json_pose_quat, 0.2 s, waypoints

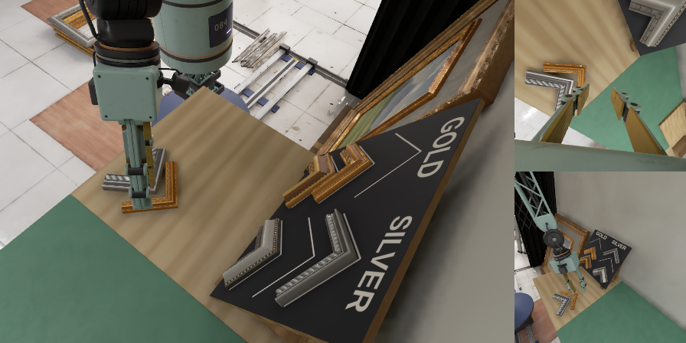R 472 -643 124, 21 -34 -92, 64 -66 39, 58. Base. Camera 791 -793 687, -25 47 -85, 81 59 8
{"arm": {"position": [0.472, -0.643, 0.124], "rotation": [0.201, 0.911, 0.358, 0.038], "gripper": 0.058}, "base": [0.000, 0.000, 0.000]}

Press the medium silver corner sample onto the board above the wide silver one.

{"arm": {"position": [0.462, -0.645, 0.123], "rotation": [0.186, 0.915, 0.358, 0.024]}}
